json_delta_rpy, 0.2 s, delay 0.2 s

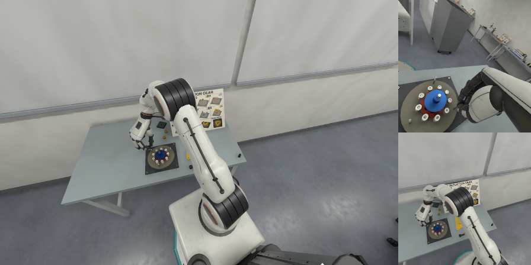R 581 182 95, -5 -4 -100, -42 91 -2, 6, tips 22 53 177, 33 79 178, 9 80 178, -15 61 80, -32 59 73. Camera 10 121 804, 56 -30 -77, -47 -88 0

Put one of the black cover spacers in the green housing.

{"arm": {"position": {"x": 0.2, "y": 0.0, "z": -3.6}, "grip": 0.00}}
